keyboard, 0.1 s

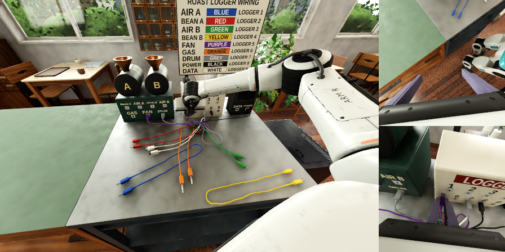R -7 412 595, -7 79 62, 99 0 11, 14. L -468 282 -51, 10 97 24, 93 0 -36, 128. Base. Head -29 40. Camera 1303, 0 64 76, 100 0 0

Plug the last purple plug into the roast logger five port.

R> z11
